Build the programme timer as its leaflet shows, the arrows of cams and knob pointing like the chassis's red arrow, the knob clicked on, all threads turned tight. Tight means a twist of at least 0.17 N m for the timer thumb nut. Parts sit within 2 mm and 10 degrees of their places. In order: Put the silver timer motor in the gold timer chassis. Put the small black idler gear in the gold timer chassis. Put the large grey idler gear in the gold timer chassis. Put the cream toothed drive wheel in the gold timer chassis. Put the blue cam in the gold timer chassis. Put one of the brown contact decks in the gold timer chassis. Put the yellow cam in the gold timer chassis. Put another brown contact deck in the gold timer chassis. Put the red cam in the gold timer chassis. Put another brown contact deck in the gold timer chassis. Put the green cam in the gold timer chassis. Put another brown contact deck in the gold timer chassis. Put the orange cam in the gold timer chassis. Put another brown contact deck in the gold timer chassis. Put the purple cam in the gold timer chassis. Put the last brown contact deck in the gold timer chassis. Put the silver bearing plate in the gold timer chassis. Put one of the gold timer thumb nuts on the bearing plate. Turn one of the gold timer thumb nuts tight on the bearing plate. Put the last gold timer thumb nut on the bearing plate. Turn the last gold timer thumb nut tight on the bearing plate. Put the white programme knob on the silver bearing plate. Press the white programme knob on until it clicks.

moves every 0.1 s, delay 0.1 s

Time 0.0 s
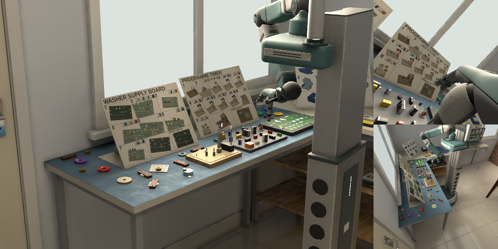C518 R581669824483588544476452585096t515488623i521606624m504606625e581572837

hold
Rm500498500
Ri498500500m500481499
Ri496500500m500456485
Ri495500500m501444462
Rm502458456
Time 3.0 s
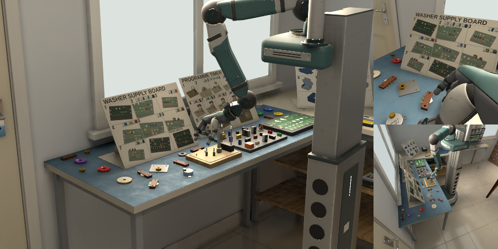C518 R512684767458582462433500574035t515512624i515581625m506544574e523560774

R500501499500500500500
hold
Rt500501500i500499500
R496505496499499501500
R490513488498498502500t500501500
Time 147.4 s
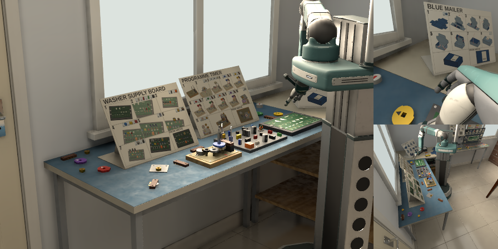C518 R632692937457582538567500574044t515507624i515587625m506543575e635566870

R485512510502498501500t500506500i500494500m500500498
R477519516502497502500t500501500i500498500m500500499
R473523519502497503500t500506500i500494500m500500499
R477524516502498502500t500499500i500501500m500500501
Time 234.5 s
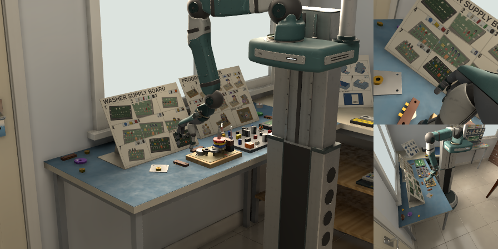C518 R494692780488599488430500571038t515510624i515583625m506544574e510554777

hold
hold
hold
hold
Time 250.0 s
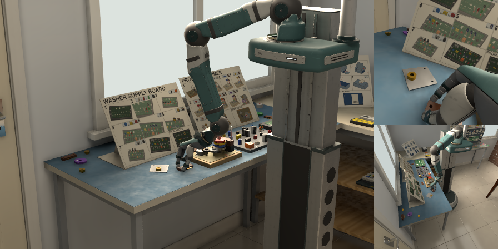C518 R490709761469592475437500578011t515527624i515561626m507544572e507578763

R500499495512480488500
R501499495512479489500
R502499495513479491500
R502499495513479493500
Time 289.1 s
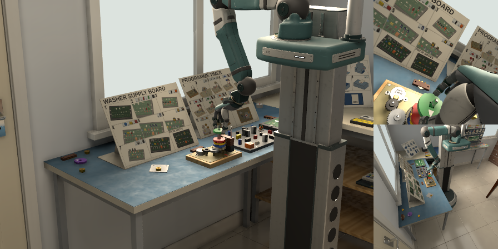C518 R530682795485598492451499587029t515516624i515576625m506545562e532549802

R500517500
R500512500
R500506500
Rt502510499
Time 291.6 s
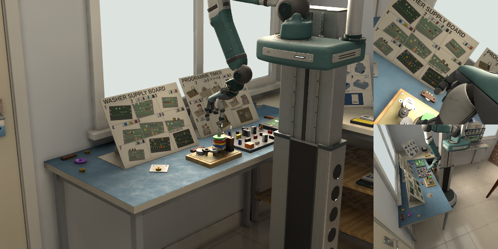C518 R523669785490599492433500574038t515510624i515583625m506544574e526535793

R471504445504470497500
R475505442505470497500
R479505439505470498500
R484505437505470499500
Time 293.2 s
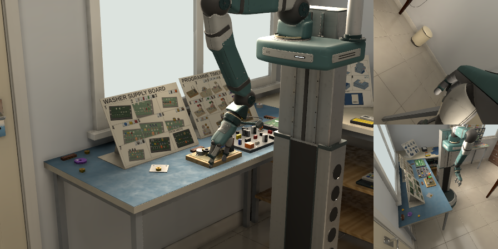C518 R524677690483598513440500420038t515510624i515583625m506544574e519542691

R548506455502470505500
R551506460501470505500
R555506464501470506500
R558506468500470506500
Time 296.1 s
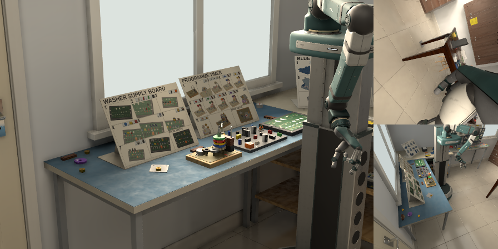C518 R634683695463588470562500421038t515510624i515583625m506544574e637556691

B451500500
B460500500
B470500500
B482500499
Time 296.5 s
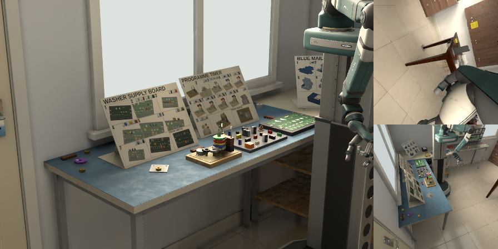C518 R650683710463588470562500421038t515510624i515583625m506544574e653556706

B493500499
B499500496
B501500490
B501500483
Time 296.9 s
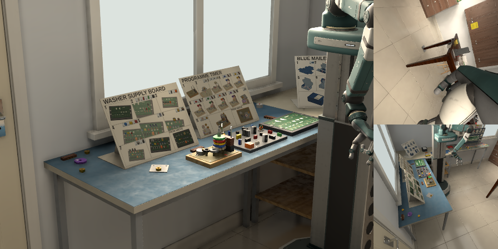C518 R652684713463588471561500421038t515510624i515583625m506544574e656556710

B500500476
B499500469
B500500462
B500500456
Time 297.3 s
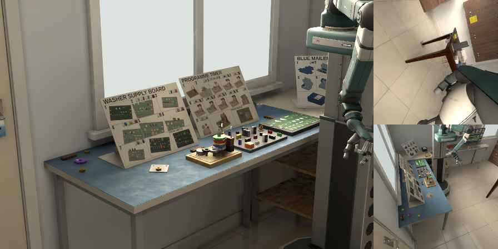C518 R646683714461588473556500417038t515510624i515583625m506544574e649556710

R499500500 B500500451
B500500445
B500500440
B500500434
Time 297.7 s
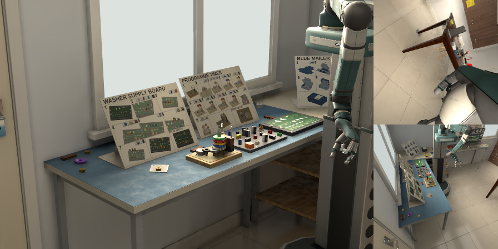C518 R633683716457588479543500410038t515510624i515583625m506544574e636556712

B500500430
B500500426
R499500501500501500500 B500500424
B500500420
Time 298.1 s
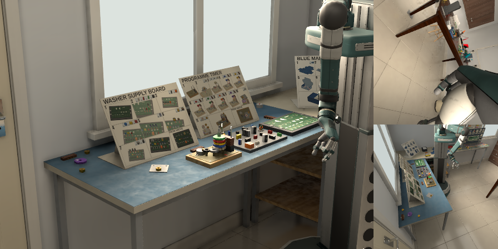C518 R616684723454588488524500403038t515510624i515583625m506544574e617556719

R500500500500500500500 B500500418
R500500500 B500500415
B500500414
B500500414
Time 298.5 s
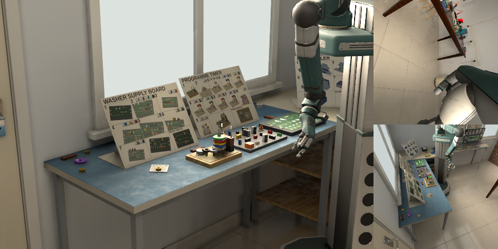C518 R597684736453588500500500400038t515510624i515583625m506544574e598556731

B500500414
B500500413
B500500414
B500500416
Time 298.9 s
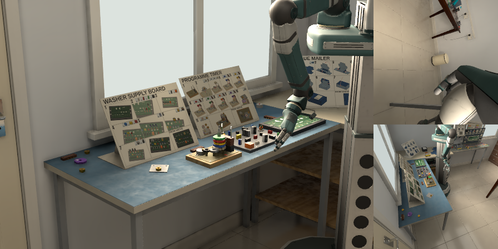C518 R582684754454588512474500403038t515510624i515583625m506544574e581556749

B500500419
B500500421
B500500424
B500500428
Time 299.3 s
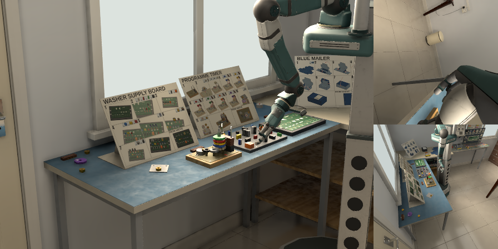C518 R572684774458588523452500412038t515510624i515583625m506544574e570556769

B500500433
B500500437
B500500442
B500500447
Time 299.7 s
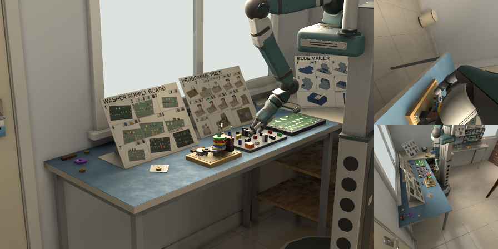C518 R567684792464588531435500424038t515510624i515583625m506544574e564556788

B500500453
B500500459
R500500499 B500500466
B500500472
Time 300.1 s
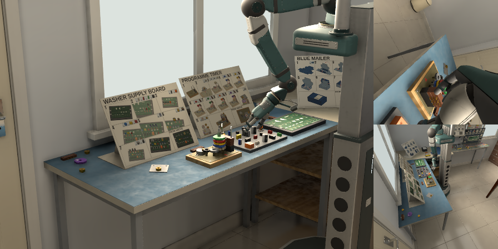C518 R566684805468588535425500434038t515510624i515583625m506544574e563556801

B500500479
B500500486
B500500493
B505500498
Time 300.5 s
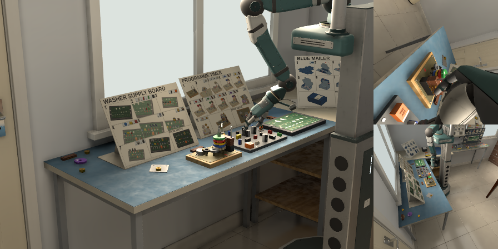C518 R566684811471588537421500439038t515510624i515583625m506544574e563556808

B517500500
B533500501
R498501502 B546500501
B554500501
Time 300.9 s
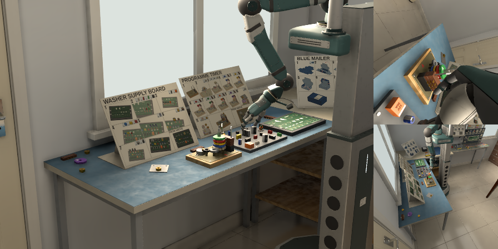C518 R562683816471588538420500439038t515510624i515583625m506544574e558556813

B555500501
B550500501
B539500500
B524500500
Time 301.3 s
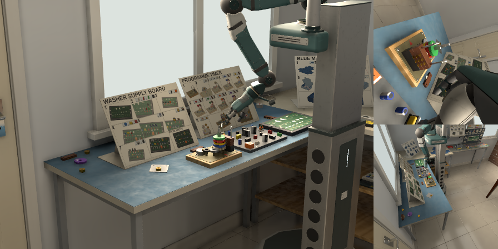C518 R546684832471588537421500439038t515510624i515583625m506544574e543556829

hold
hold
hold
hold
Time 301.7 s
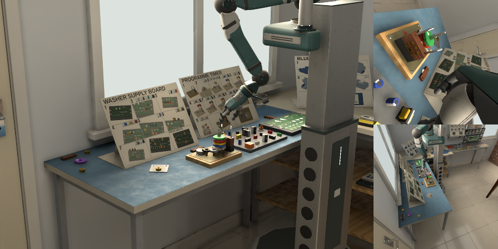C518 R542684836471588537421500439038t515510624i515583625m506544574e539556833

hold
hold
hold
hold
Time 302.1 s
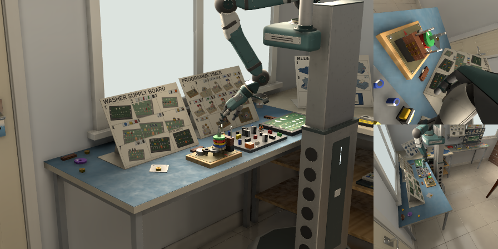C518 R542684837471588537421500439038t515510624i515583625m506544574e539556833

hold
R488503494500498500500t500497500i500504500
R475506485500496500500t500489500i500512500
R461509477500494500500
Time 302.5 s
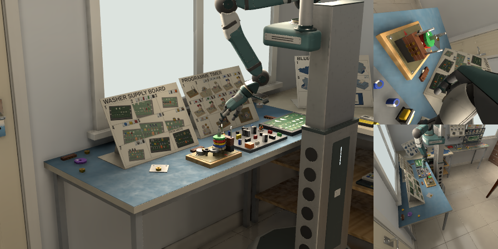C518 R540684836471588537421500438039t515510624i515583625m506544574e539556833

R451512471500494500500
R447513468500494499500
R449512468500494499500
R460509474500496500500
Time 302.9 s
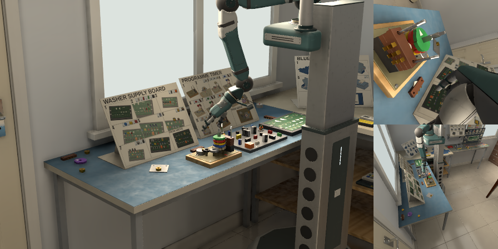C518 R521689825468588535427500432055t515499624i515594625m506544574e540554825

R473506482500497500500
R487503490
hold
hold
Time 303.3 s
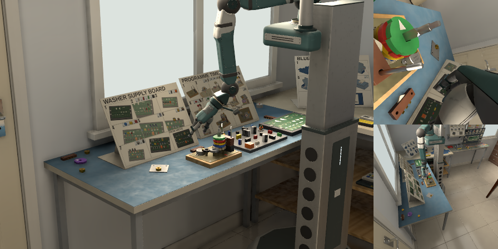C518 R508692817467588533430501428055t515499624i515594625m506544574e541555822

hold
R501511500501499502500
R501522500502497503500
R501530499503496504500
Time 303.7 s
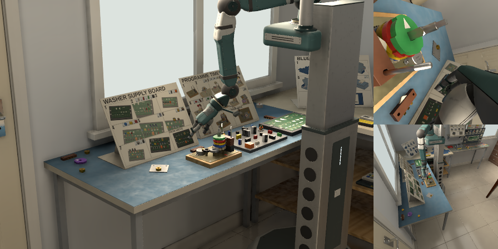C518 R508695817465587534431500427055t515499624i515594625m506544574e541557821

R501532499503496504500
R502529499503496504500
R501522499502497504500
R501513499
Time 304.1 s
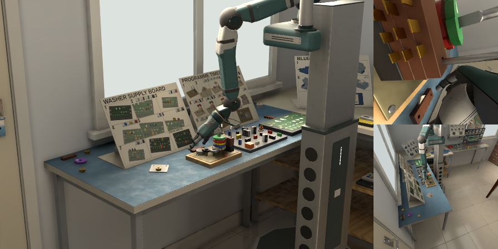C518 R508708816458584535436500424055t515499624i515594625m506544574e543572821

hold
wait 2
Rt500506500i500495500
hold
Rt500506500
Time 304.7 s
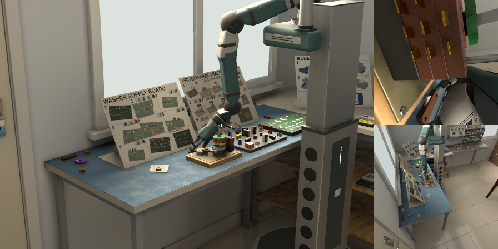C518 R508710816457583535436499423054t515500624i515593625m506544574e544576821

Rt500506500i500495500
Rt500506500i500495500
Ri500495500
Rt500502500i500498500
Rt500506500i500495500m500500499
Rt501510500i501491500m500500497
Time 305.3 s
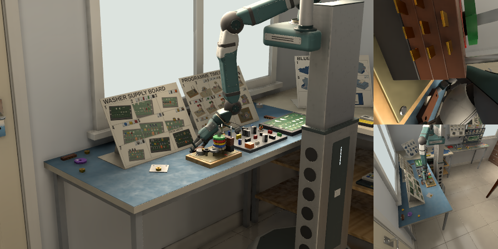C518 R508710816457583535436499423043t515507624i515587625m506544573e544576821

hold
R500495500t501511500i501490500m500500497
R500485500m500500497
R501476501t501510500i500490500m500500497
R505469503m500500497
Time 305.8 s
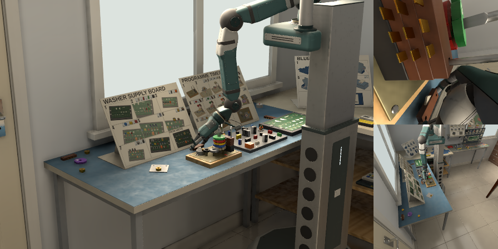C518 R508705816457583535436499423042t515508624i516586625m506544569e543573821

R513461507
R522452512500501500500m500500497
R529449515500502500500
R531450517500502500500
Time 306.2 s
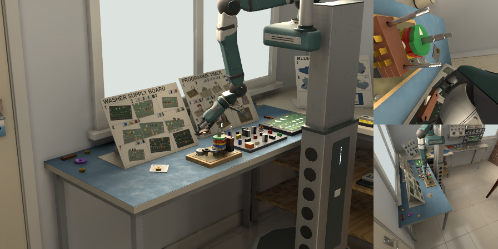C518 R515688819457583535435499424042t515508624i515586625m506544566e541557821

R528458516500502500500t500510500m500501497
R521469512500502500500
R512482508
R504492504
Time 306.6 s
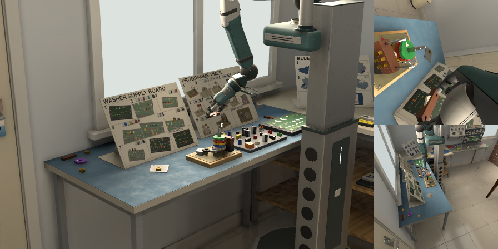C518 R526672824458583536433499426043t515508624i515586625m506545563e541542824

R501499502
hold
hold
hold
B499500500
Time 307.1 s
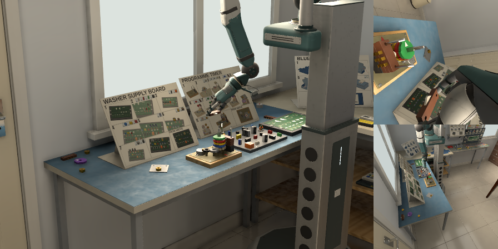C518 R527671825458583537433499426043t515508625i515586625m506545563e541540824

B491500500
B477500500
B461500500
B450500500
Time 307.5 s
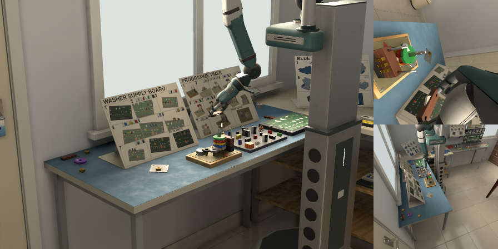C518 R530671821458583537433499426043t515508625i515586625m506545563e544540821

B445500499
B446500499
B453500499
B464500500
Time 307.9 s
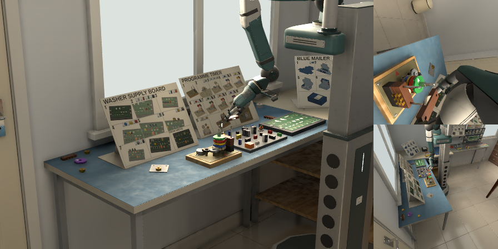C518 R546671804458583537433499426043t515508625i515586625m506545563e559540805

B480500500
B494500499
B501500494
B501500487
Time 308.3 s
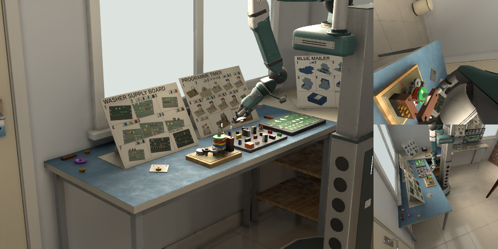C518 R551671799458583537433499426043t515508625i515586625m506545563e566541798

B500500479
B500500473
R500500501 B500500467
R499500502 B500500460
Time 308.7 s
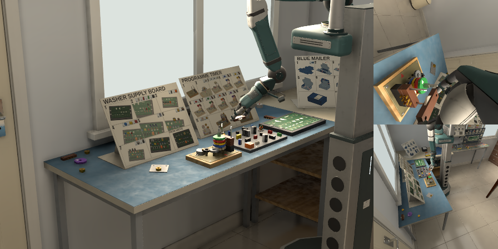C518 R551671806461583540428499431043t515508625i515586625m506545563e565540803

B500500453
R501499500500500500500 B500500447
B500500443
R500500501 B500500438
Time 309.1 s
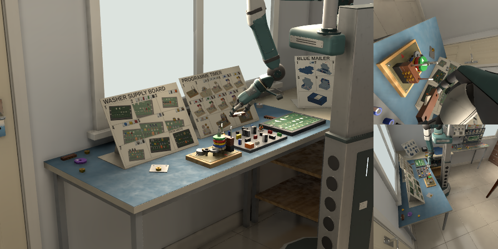C518 R553671822467583545419499442043t515508625i515586625m506545563e566540816

B500500433
B500500429
B500500425
B500500421
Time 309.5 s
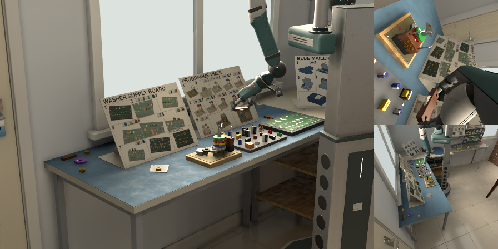C518 R559671846478583551408499462043t515508625i515586625m506545563e572540839

B500500418
R501500501 B500500416
B500500416
B500500414
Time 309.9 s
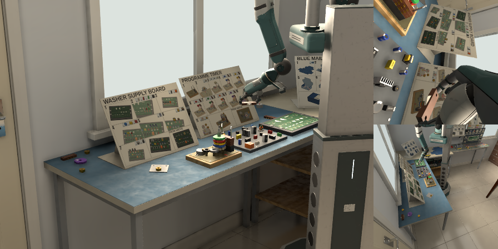C518 R571671866490583555402499483043t515508625i515586625m506545563e580540854

B500500413
B500500413
B500500414
B500500415
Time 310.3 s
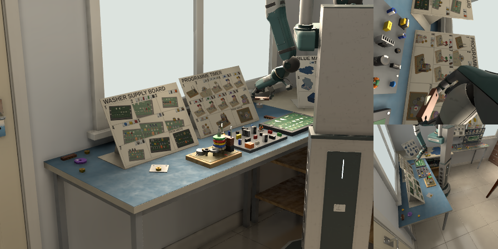C518 R589671886504583556400499508043t515508625i515586625m506545563e595540872

Rt499510500i501490500 B500500417
B500500420
B500500423
B500500426
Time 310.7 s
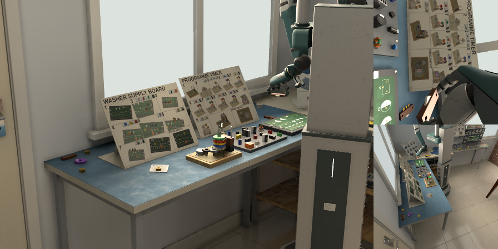C518 R611671901517583553405499532043t514508625i515586625m506545563e614540886

B500500430
B500500434
B500500439
B500500444
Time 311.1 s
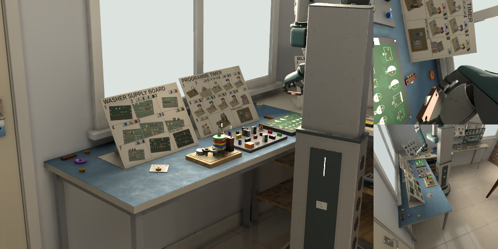C518 R632671908528583548414499551043t514508625i515586625m506545563e632540894

R500500500 B500500449
Rt501510500 B500500455
B500500462
R499499500 B500500468
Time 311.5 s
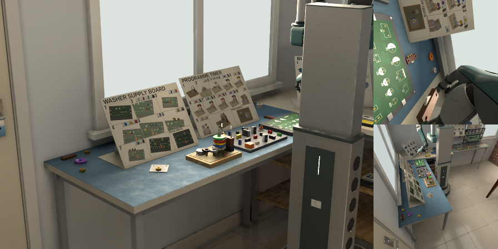C518 R647671911534583544422499563043t514508625i515586625m506545563e646541897

B500500475
B500500482
R500500499 B500500489
Rt502510500
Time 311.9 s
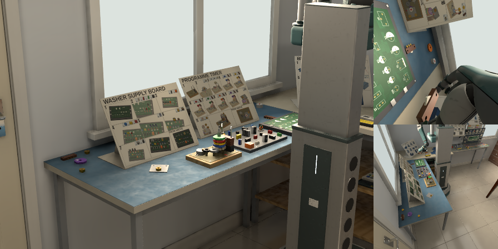C518 R654671912537583541426499568043t514508625i515586625m506545563e653540897

B496500499
B490500500
B483500500
B476500501
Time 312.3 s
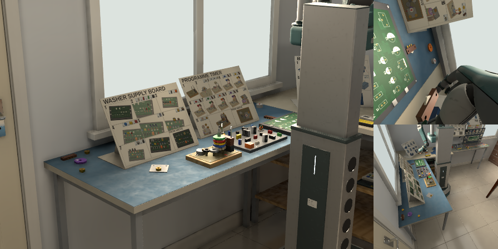C518 R653671910537583541427499568043t515508625i515586625m506545563e652540896

B469500501
B462500500
B456500500
B451500500
